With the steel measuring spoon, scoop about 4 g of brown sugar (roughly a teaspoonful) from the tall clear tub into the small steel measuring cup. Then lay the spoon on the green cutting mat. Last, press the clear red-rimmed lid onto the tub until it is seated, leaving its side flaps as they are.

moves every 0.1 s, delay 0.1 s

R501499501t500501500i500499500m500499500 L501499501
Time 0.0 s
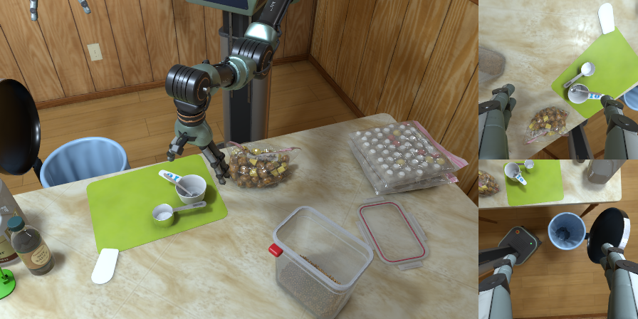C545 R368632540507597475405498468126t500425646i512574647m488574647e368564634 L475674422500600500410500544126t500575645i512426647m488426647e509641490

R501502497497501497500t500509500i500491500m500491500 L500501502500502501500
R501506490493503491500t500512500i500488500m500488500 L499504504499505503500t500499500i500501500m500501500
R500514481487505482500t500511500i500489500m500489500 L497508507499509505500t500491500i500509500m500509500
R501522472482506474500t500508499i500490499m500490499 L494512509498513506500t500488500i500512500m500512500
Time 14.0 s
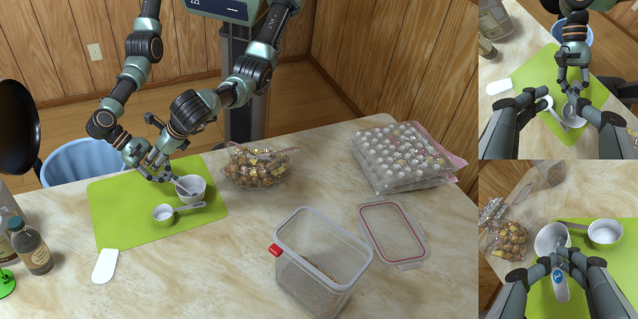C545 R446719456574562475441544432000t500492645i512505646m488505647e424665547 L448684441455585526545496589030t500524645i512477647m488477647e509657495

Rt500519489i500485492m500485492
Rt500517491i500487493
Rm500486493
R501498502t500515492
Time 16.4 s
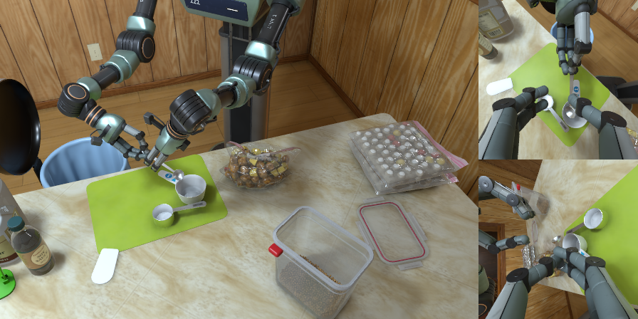C545 R434694455579554470447584510000t500497643i512501645m488503645e416664547 L448684441455585526545496589030t500524645i512477647m488477647e509657495

R485496498526521488500
R485496497526521488500
R485497498526521488500
R486496498525520488500
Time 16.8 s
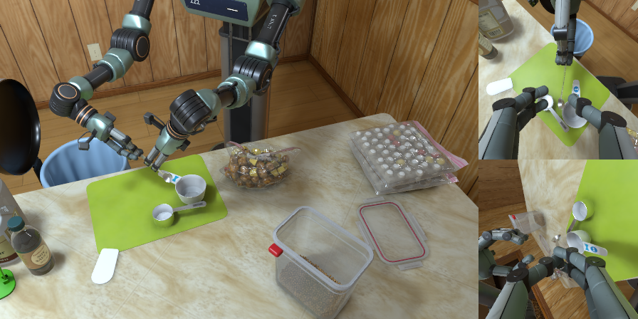C545 R427693453578552466471579554000t500497643i512501645m488503645e412662547 L448685441455585526545496589030t500524645i512477647m488477647e509657495

R489497499519516490500
R493497500512510494500
R498498501506504497500
R500498501
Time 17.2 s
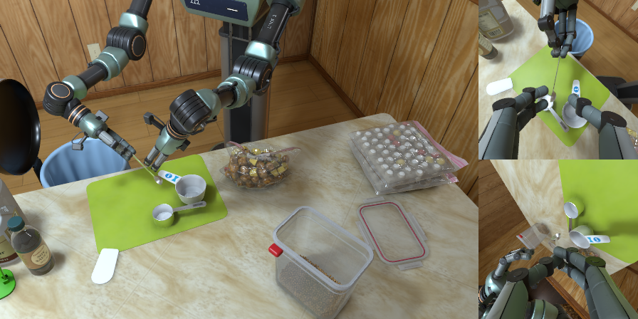C545 R424692452578551464489568572000t500497643i512501645m488503645e410661547 L448684441455585526545496589030t500524645i512477647m488477647e509657495

R501499501500500500500
hold
R501499502 L500499501t500497500i500503500m500503500
L497502501500502499500t500496499i500503499m500503499
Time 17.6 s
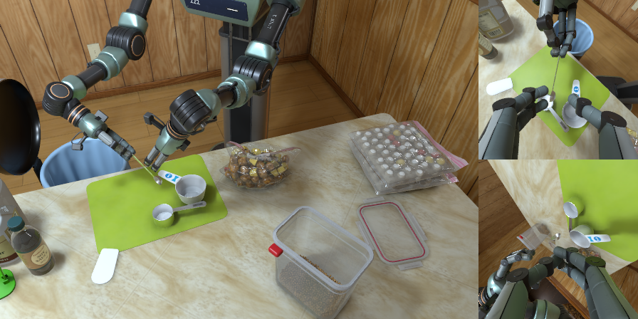C545 R424692452578551464489568572000t500497643i512501645m488503645e410661547 L448685441455585526545496589030t500524645i512477647m488477647e509657495

L492507502500506499500t500498500i500503500m500503500
L486513502500510499500t500496499i500504499m500504499
L482518503500512499500t500501500i500499500m500499500
L483519505500511499500t500500501i500500501m500499500
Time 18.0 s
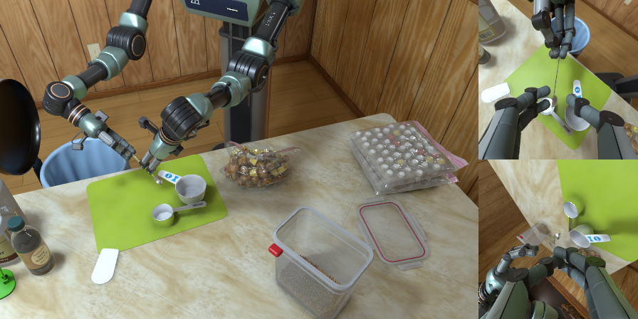C545 R424692452578551464489568572000t500497643i512501645m488503645e410661547 L443690441460586532555495583022t500520645i512481646m488481646e504650493

L486519507499507500500i500499501m500499501
L490517507499503500500
L494514507
L497508506
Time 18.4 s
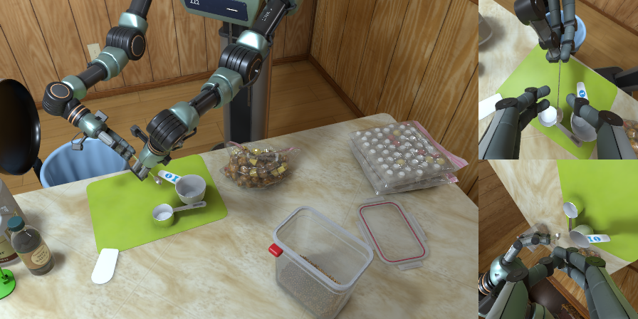C545 R424692452578551464489568572000t500497643i512501645m488503645e410661547 L438697443463586534561495579024t500521646i512480647m488480647e501646492

L498505504
L500501502
hold
Lt500495500i500505500m500505500
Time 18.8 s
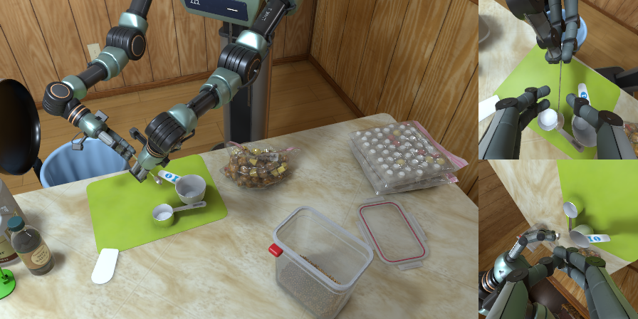C545 R424692452578551464489568572000t500497643i512501645m488503645e410661547 L437699444463586534561495579024t500521646i512480647m488480647e501647493

Lt500494500i500506500m500506500
Lt500494500m500506500
Lt500494500i500506500m500506500
Lt500494500i500506500m500506500
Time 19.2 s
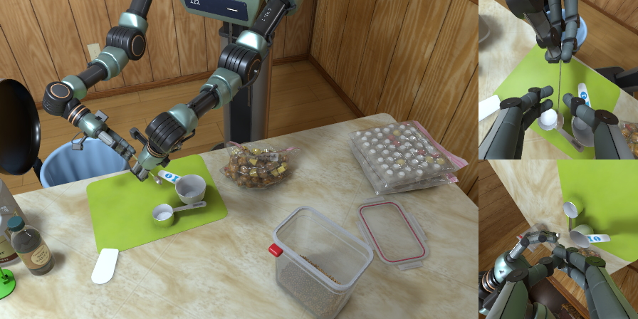C545 R424692452578551464489568572000t500497643i512501645m488503645e410661547 L438699444462586534560495580011t500514646i512486647m488486647e501647493

Lt500494500i500506500m500506500
Lt500494499i500506499m500506499
Lt500495499i500506499m500507499
Lt500497499i500502499m500503499
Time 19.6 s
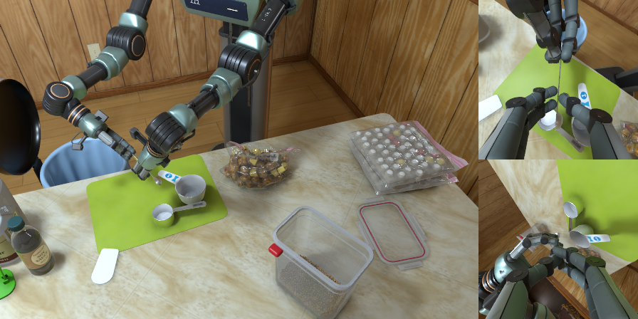C545 R424692452578551464489568572000t500497643i512501645m488503645e410661547 L438699444462586534560495580000t500508646i512492647m488492647e501647493

Lt500492497i500505498m500506498
Lt500487493i500509496m500509495
Lt500485492i500511495m500511494
Lt500485492i500511495m500512494
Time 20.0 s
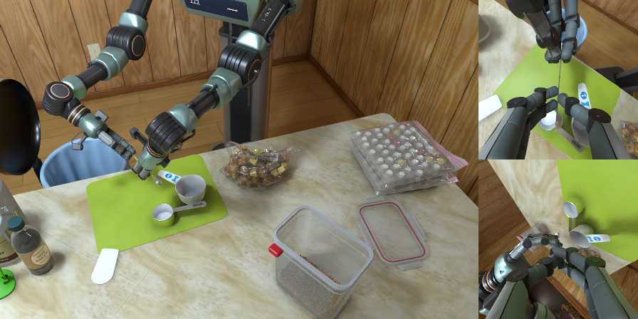C545 R424692452578551464489568572000t500497643i512501645m488503645e410661547 L438699444462586534560495580000t500507645i512493646m488493646e501647493

Lt500486493m500512495
hold
L501498503
hold
hold
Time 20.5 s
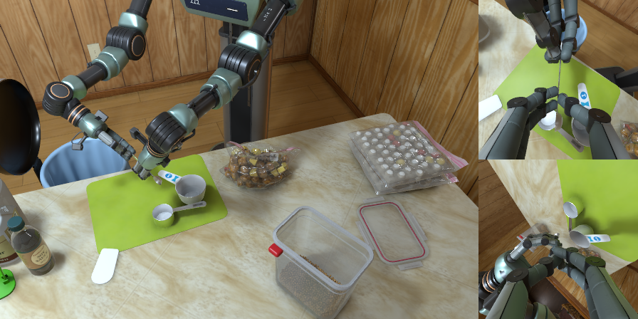C545 R424692452578551464489568572000t500497643i512501645m488503645e410661547 L438699444462586534560495580000t500506645i512493646m488493646e501648493

hold
Rt500512493i500491495m500489494
Rt500499498i500503499m500501498
Rt500484502i500516502m500515501
Rt500480503i500516502m500516501
Rt500478503i500518502m500521502
